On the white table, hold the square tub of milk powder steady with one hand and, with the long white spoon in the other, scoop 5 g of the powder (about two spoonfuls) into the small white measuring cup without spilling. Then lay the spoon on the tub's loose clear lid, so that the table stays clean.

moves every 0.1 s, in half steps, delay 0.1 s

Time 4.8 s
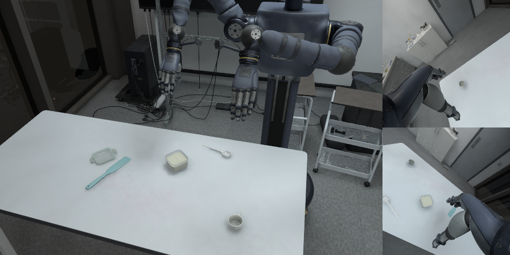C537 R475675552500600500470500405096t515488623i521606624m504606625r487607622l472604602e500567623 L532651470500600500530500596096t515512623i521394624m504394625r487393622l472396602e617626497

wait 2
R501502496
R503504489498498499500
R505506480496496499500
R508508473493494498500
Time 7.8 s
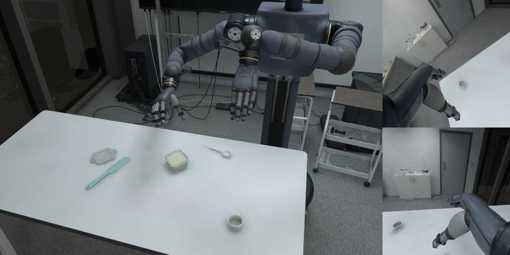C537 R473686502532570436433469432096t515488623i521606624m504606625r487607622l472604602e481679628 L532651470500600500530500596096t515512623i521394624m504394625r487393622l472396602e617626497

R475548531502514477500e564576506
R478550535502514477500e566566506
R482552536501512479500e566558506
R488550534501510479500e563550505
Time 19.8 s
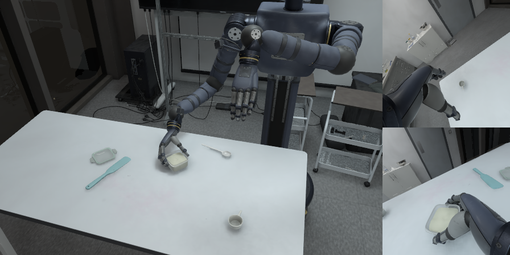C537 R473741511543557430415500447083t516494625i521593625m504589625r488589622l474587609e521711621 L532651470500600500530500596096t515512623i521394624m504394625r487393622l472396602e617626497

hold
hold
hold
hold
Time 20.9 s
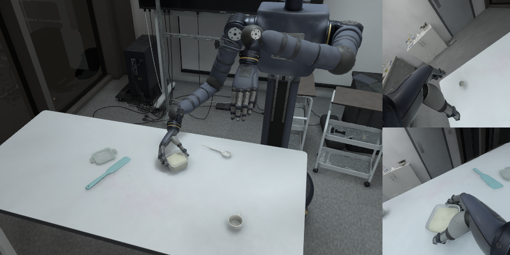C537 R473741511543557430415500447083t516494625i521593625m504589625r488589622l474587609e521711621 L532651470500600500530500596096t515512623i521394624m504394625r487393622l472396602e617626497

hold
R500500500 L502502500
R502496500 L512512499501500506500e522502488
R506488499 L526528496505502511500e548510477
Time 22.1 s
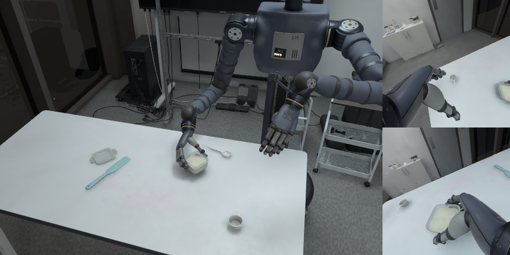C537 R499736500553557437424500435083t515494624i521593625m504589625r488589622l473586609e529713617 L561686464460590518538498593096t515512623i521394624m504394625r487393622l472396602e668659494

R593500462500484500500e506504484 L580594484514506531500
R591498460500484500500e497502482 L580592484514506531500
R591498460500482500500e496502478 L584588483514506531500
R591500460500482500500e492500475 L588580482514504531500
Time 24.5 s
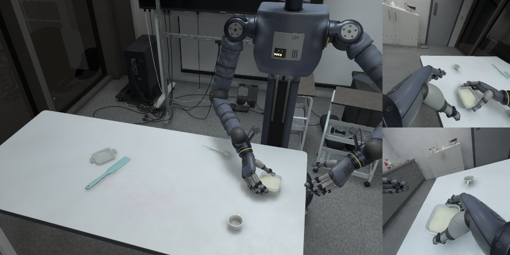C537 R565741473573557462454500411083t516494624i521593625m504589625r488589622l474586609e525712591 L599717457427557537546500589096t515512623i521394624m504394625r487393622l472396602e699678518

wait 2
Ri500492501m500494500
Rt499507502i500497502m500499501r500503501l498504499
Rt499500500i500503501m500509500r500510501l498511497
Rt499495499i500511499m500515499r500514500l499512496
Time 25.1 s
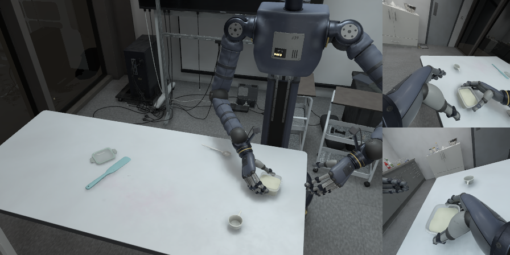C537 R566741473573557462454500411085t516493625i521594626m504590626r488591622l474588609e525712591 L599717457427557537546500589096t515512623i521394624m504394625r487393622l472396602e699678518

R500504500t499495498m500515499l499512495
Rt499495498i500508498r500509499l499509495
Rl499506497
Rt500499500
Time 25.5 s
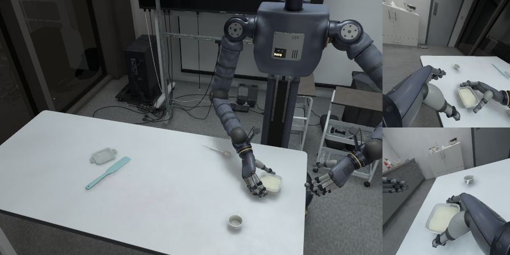C537 R566741473573557463454500411096t515488623i521605624m504606625r487606622l472603603e525712591 L599717457427557537546500589096t515512623i521394624m504394625r487393622l472396602e699678518

hold
hold
hold
Rt500501500
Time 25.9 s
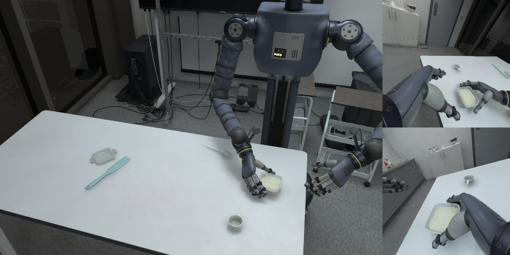C537 R566741473573557463454500411096t515487623i521606624m504607625r487607622l472605602e525712591 L599717457427557537546500589096t515512623i521394624m504394625r487393622l472396602e699678518

hold
hold
hold
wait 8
R495488503
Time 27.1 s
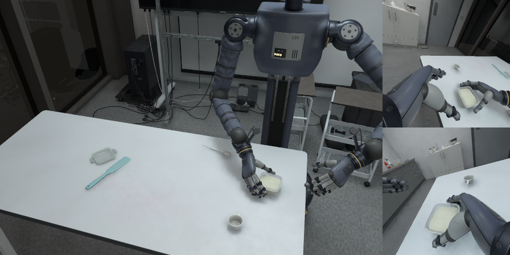C537 R566741473573557463454500411096t515488623i521606624m504607625r487607622l472605602e525712591 L599717457427557537546500589096t515512623i521394624m504394625r487393622l472396602e699678518

R485472508
R476450512
R471432516
R471422516
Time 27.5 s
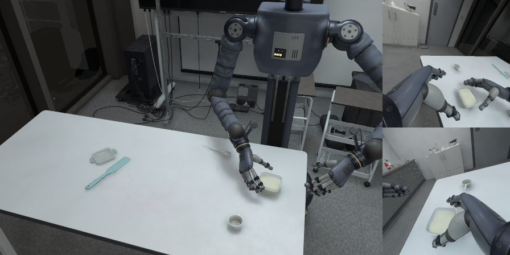C537 R561731475573557462454500411096t515488623i521606624m504607625r487607622l472605602e521712593 L599717457427557537546500589096t515512623i521394624m504394625r487393622l472396602e699678518

R476422512
R485438508
R493458504
R498480500
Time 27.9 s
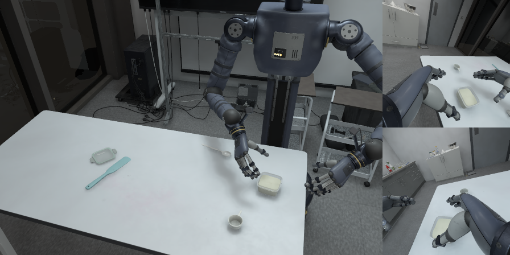C537 R557718477573557462454500411096t515488623i521606624m504607625r487607622l472605602e517711594 L599717457427557537546500589096t515512623i521394624m504394625r487393622l472396602e699678518

hold
R500500500
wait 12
Ri499500500m500491500r500497500
Ri497500500m500469494r500474500l501490505
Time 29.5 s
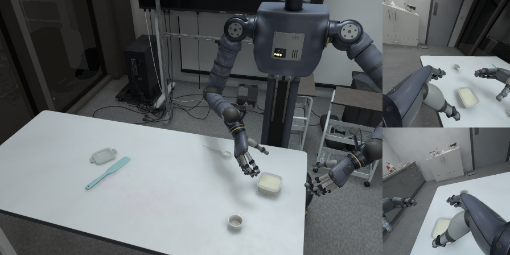C537 R557717477573557463454500411096t515488623i521606624m504605625r487606622l472605602e517710593 L599717457427557537546500589096t515512623i521394624m504394625r487393622l472396602e699678518

Ri495500500m501447474r501445484l504460505
Rm502449454r502441458l507438484
Ri497499500m501471458r502463446l505449458
Rr501488463l503475456
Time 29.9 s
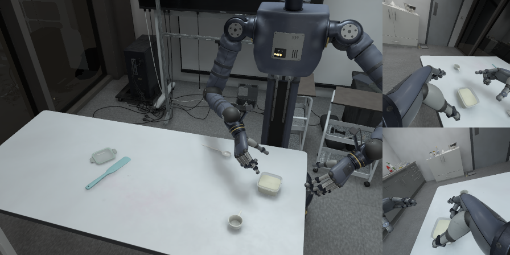C537 R557717477573557463454500411072t515488623i516606624m506545583r489541582l478542587e517711593 L599717457427557537546500589096t515512623i521394624m504394625r487393622l472396602e699678518

Rm501499492l500497473
Rr500501497l501500493
Rr501500498l501500498
Rl501500498
Rr500500499
hold
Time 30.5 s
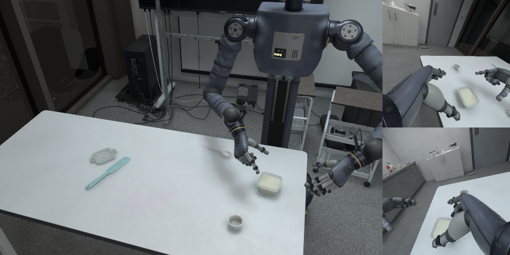C537 R557717477573557463454500411071t515488623i515604624m506544575r490540566l479539559e517711593 L599717457427557537546500589096t515512623i521394624m504394625r487393622l472396602e699678518

Rl500501499
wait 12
R499500502500500502500t500502501i500499500 L498500500
R489502515503502505500t500515502i500491501 L487504505
R475504531507502511500t500517500i500488501 L472508513
R457506556511504520500t500513498i500492499 L452516523
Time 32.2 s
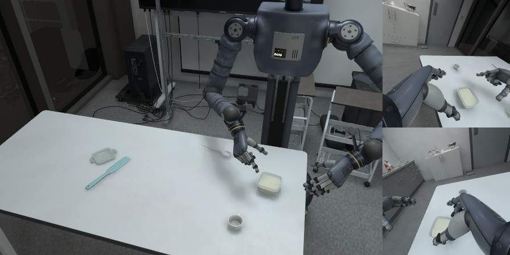C537 R555718480570561463453501412054t515500625i515594627m506544575r490540566l479539559e516710596 L596718458427557538546500589096t515512623i521394624m504394625r487393622l472396602e698679518

R439508577515504527500t500508493 L437524527500498500500
R430510590520504530500t501510486i500493488e444476564 L431534530
R425512595521506532500t501510485i501488482e443468566 L437538528500498500500
R425514595521506534500t501511489i501490484 L452534521
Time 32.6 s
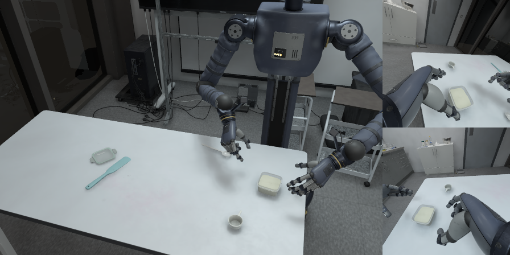C537 R538721501551581471449501414032t517515609i516579612m506544575r490540566l479539559e506706609 L581726465427557537545500589096t515512623i521394624m504394625r487393622l472396602e690683516

R428514597523506533500t500511495i501491492 L470526512
R428516597523506533500t500507498i501490498 L487514505
R427518595523506535500i500495500
R428530591523506535500i500495500
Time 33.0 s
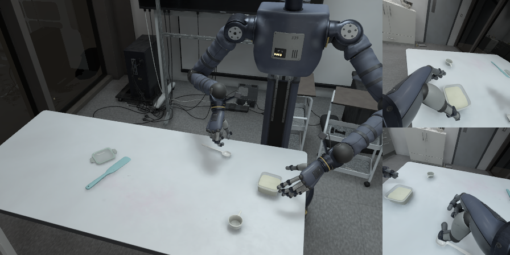C537 R523725520530593482445502417019t517523606i517570607m506544575r490540566l479539559e496697624 L578729466427557537545500589096t515512623i521394624m504394625r487393622l472396602e687685516

R433544585521506534500i500498500
R441558577521506532500
R449564569520506530500i500499500m500500499
R463554551516504523500t500503499i500496499m500500498r500500498l500500499e500486525
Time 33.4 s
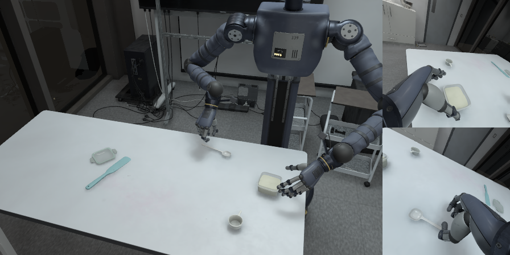C537 R509736537507600495441500419017t517524606i517568607m506544575r490540566l479539559e494690636 L578729466427557537545500589096t515512623i521394624m504394625r487393622l472396602e687685516

R475538531510504516500t500501500i500499500m500499500r500499500l501500500e499492513 L500500500
R487518516t500503499i500498499m500500499r500500499l500500499e501496504
R497506505t501500501i500502501m500500501r500500501l500500501e502500501
hold
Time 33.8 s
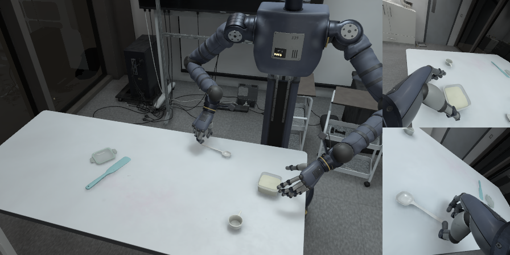C537 R506741541500600500439500420014t517526606i517566607m507544573r490540565l479539559e494689638 L578729466427557537545500589096t515512623i521394624m504394625r487393622l472396602e687685516

hold
R500510500 L495506503
R498520500 L487514507
R499530502500498500500 L478528512
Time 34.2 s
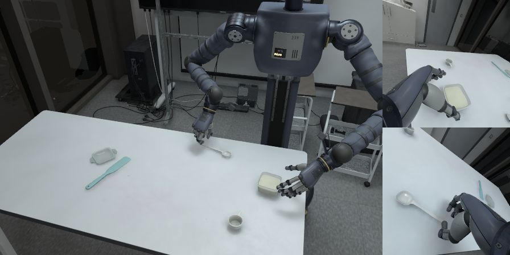C537 R506743541500600500439500420015t518526607i517568608m507544574r490540566l478539560e495689638 L577730467427557537545500589096t515512623i521394624m504394625r487393622l472396602e686686516

R499536502 L471536516500498500500
R500534500 L468540519
R500526500 L469540516
R500516500 L476530512
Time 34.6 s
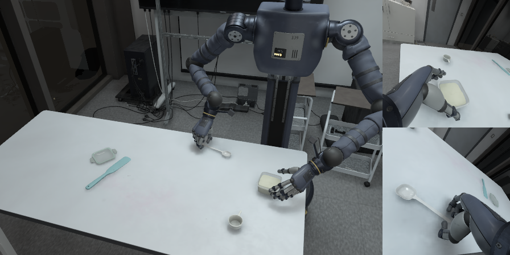C537 R506750541500600500440500420015t518526607i517568608m507544574r490540566l478539560e497691638 L570738470426557536544500590096t515512623i521394624m504394625r487393622l472396602e680690518

R500510500 L484520508
Rt499500500
L496504501
Ri499501501
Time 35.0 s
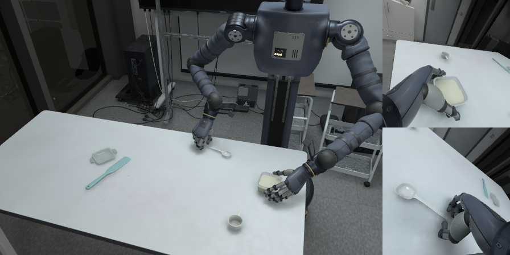C537 R506751541500600499440499420015t517526606i517567607m507544574r490540566l478539560e497691639 L568741471426557536544500590096t515512623i521394624m504394625r487393622l472396602e678692518

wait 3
Rt500500501
R500504502i499502502
hold
hold
Rt500504500i500497501 Lt500496501i500504501m500504500r500504500l500503502
Rt501505500i501496501 Lm500505500r500505500
Ri501495500 Lt500496501i500506501m500505500r500505500l500503502
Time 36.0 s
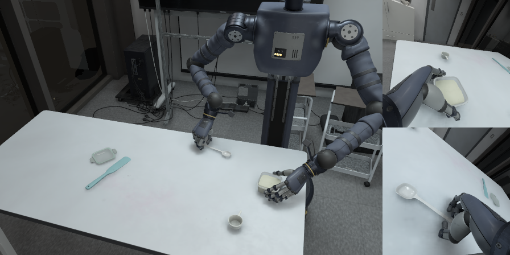C537 R506751541500600499440499420013t517528606i517567607m507544574r490540566l478539560e497691639 L568741471426557536544500590096t515510624i521397625m504396625r488396622l472397603e678692518

Ri500495500 Lt500493501i500506500m500505500r500505500l500504502
Ri500496500 Lt500498500i500505500m500505500r500505500
Rt500501501i500496501 Li500504500m500505500r500505500l500503501
Rt500502501i500496501 Li500499500m500505500r500505500
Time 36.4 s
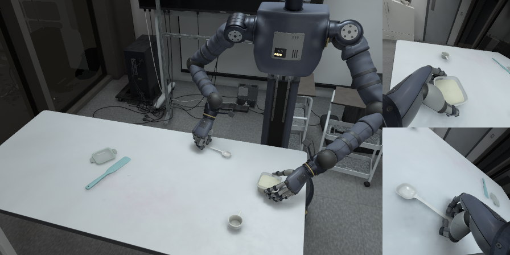C537 R506751541500600499440500420006t518531606i518561607m507544574r490540566l478539560e497691639 L568741471426557536544500590088t516506624i521403625m504402625r488402622l472402605e678692518

Rt500503500i500496501 Li500499500m500505500r500505500
R498504500t500504500i500496501 Lm500505500r500505500l501506503
Rt500504500i500496501 Lm500505500r500505500l501514504
Rt500503500i501496500 Lm500505500r500505500
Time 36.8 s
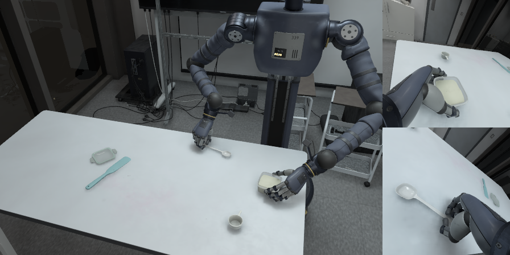C537 R505750541500600499440499420000t517535606i519556608m507544574r490540566l478539560e497691638 L568741471426557536544500590086t516507624i521403625m504408625r488408622l472406607e678692518

Rt500498500i500499500 Lt500496501i500501500m500501500r500502500l500502501
Rt500500499i500498499m500500499l501500499 L500500500t500491502i500504501m500501500l499493499
Rt500502498i500497498m500500497r500500497l501500498 Lt500486502i500506501m500502500l499495499
Rl501500497 Lt500486502i500506501r500502500
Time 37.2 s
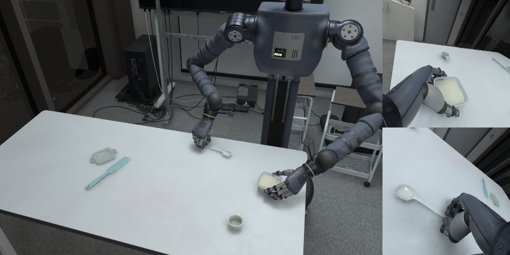C537 R505751541500600499440499420000t517535606i519555607m507544574r490540566l479539559e497691638 L568741471426557536544500590083t516504625i521404626m504409625r488410621l473409609e678692518

Rt501504499i501497499m500500497r500500497 Lr500502500
Rt501503499m500500497r500500497l500500498
Rm500500497l500500498
Rm500500497r500501498l500501498
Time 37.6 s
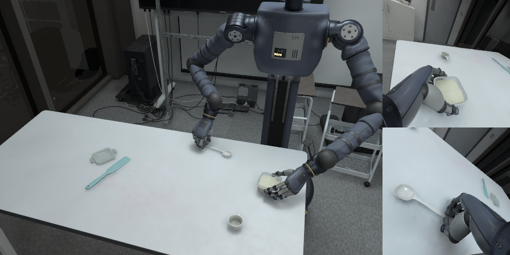C537 R505751541500600499440499420000t518536605i519555607m507544570r490540562l479539556e497691639 L568741471426557536544500590081t516503625i521404626m504408625r488410621l473412610e678692518

Ri500496499
hold
hold
R500500502t500503499
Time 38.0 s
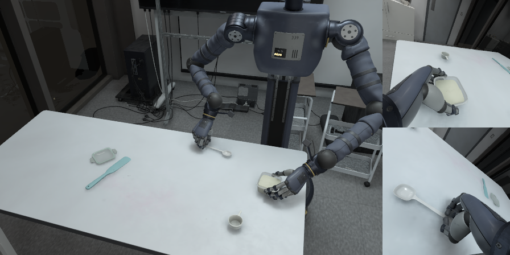C537 R505751541500600499440499420000t518536606i519554607m507544567r490541560l479540555e497691638 L568741471426557536544500590081t516503625i521404626m504408625r488410621l473412610e678692518

R500494502m500500501
R500484502l500500501
R500472500t501504499r500500501
R500460500i501496498m500500501
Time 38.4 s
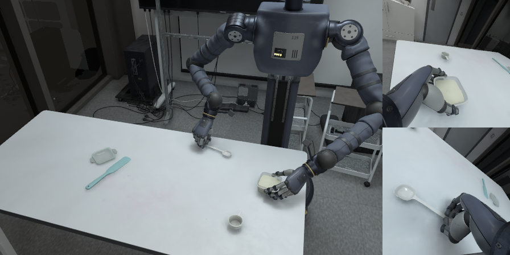C537 R506748541500600500440500420000t517536606i519554608m507544568r490541560l478540555e496690639 L568741471426557536544500590081t516503625i521404626m504408625r488410621l473412610e678692518

R501452496500498500500
R503452481499492496500
R505458462496484493500e465484470
R508474436493472489500
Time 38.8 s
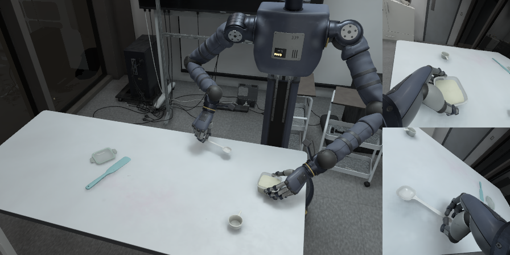C537 R506739539502600499443500418000t518536606i519554608m507544569r490541561l478540556e491688635 L568741471426557536544500590081t516502625i521404626m504408625r488410621l473412610e678692518

R513488414493464487500
R518488402496460491500
R523484397497460497500
R530476397500460506500
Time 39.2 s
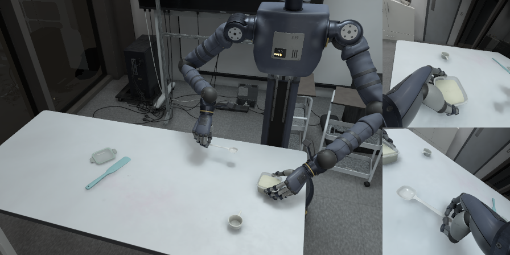C537 R510735520509600497467500406000t518536606i519554608m507544569r490541561l478540556e486689619 L568741471426557536544500590081t516502625i521404626m504408625r488410621l473412609e678692518

R532470399502462514500
R536466400504464522500
R539464403503464526500
R543460409500464531500
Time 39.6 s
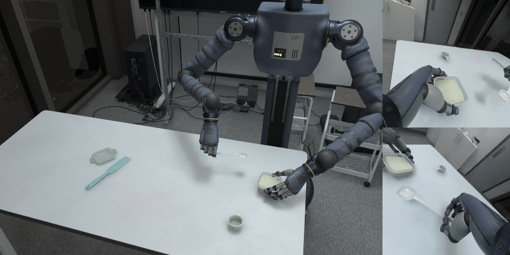C537 R516729499497600500494500400000t518536606i519554608m507544569r490541561l478540556e488692593 L568741471426557536544500590081t516503625i521404626m504408625r488410621l473411609e678692518

R546458412499466535500
R550458413495468536500
R555462416493466537500
R556468422492468535500
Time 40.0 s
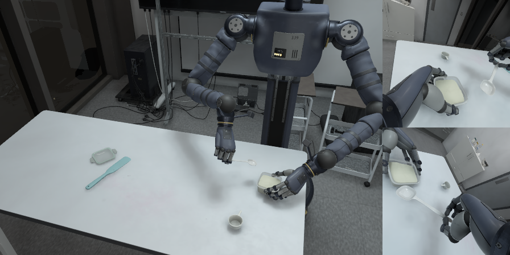C537 R525720479472596495520500402000t518536606i519554608m507544569r490541561l478540556e495690571 L568741471426557536544500590081t516503625i521404626m504408625r488410621l473411609e678692518

R556472428490468534500
R554480435489470530500
R550486444489474523500
R539492457492480517500
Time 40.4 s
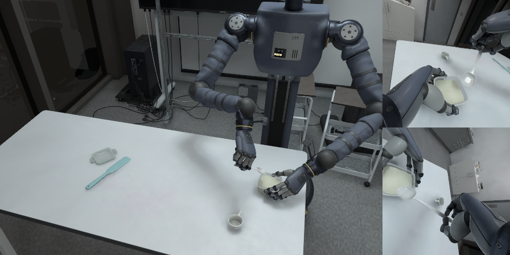C537 R537714464453586480541502409000t518536606i519554608m507544569r490541561l478540556e503687557 L568741471426557536544500590081t516502625i521404626m504408625r488410621l473411609e678692518

R524494473494488510500
R511498487497494505500
hold
hold
